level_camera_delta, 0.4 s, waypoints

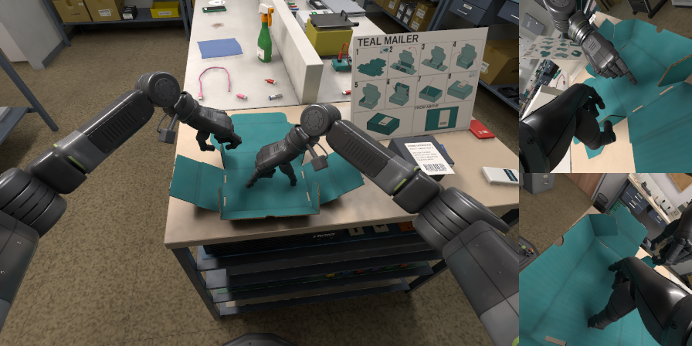R 31 530 423, 1 100 1, -100 1 -5, 73, tips 15 -12 122, 15 108 123, 6 43 75, -10 40 66, -22 39 60. L -104 469 491, -2 98 17, -99 0 -11, 14, tips 18 -26 107, 17 -68 108, 6 -43 74, -10 -41 66, -21 -39 59. Base. Head 0 48. Camera 542, 0 75 66, 100 0 0

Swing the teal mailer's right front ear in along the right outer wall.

R502514499499500499485t500504501i501500499m500500500r500500500l501500499 L498497527512500501501t500500500i500500500m500500500r500500500l500500500 B500500500
